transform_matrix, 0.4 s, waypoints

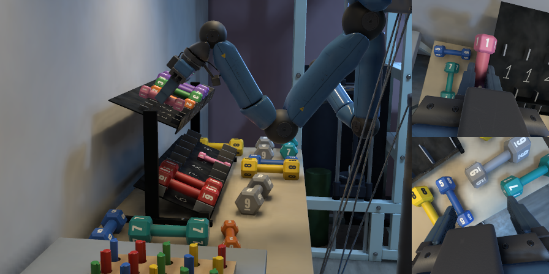R 369 -402 213, 47 -10 -88, -20 -98 0, 94. L 603 397 381, 63 12 -77, 18 -98 -1, 21. Base. Camera 14 1806 587, 30 -93 -21, -95 -31 0
right matrix: 0.860 -0.202 0.468 0.369 -0.177 -0.979 -0.099 -0.402 0.479 0.002 -0.878 0.213; gripper: 0.094
left matrix: 0.758 0.178 0.627 0.603 0.133 -0.984 0.118 0.397 0.638 -0.005 -0.770 0.381; gripper: 0.021
base: 0.000 0.000 0.000

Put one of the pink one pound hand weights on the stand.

right matrix: 0.860 -0.202 0.469 0.369 -0.177 -0.979 -0.098 -0.402 0.479 0.001 -0.878 0.213
left matrix: 0.743 0.166 0.648 0.626 0.125 -0.986 0.110 0.321 0.657 0.000 -0.754 0.384; gripper: 0.000
